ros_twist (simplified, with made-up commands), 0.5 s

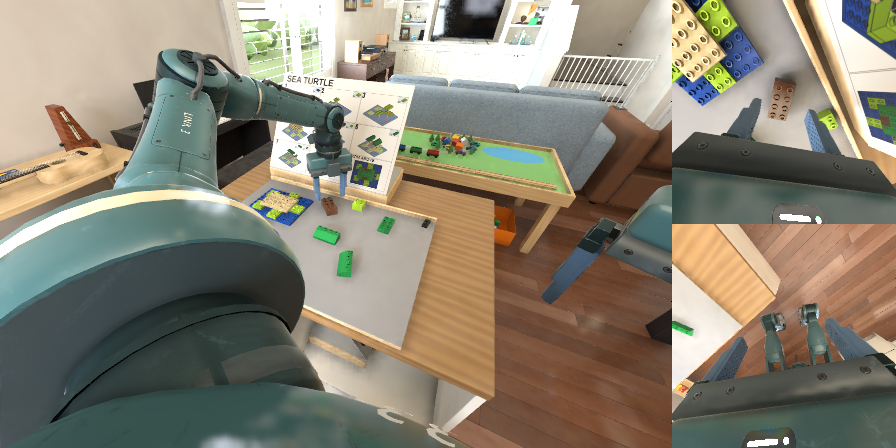R 353 -8 247, 0 0 -100, 0 -100 0, 110. L 443 559 65, 1 -1 -100, 94 -33 1, 62. Base. Head 52 40. Camera 82 67 465, 47 60 -64, 79 -61 0

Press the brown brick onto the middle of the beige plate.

right_twist: {linear: {x: 0.000, y: 0.000, z: 0.000}, angular: {x: 0.00, y: 0.00, z: 0.00}}
right_gripper: {position: 0.110}
left_twist: {linear: {x: -0.003, y: 0.002, z: -0.012}, angular: {x: 0.00, y: 0.00, z: 0.00}}
left_gripper: {position: 0.029}
cmd_vel: {linear: {x: 0.000, y: 0.000}, angular: {z: 0.000}}
head: {pan: 0.00, tilt: 0.00}
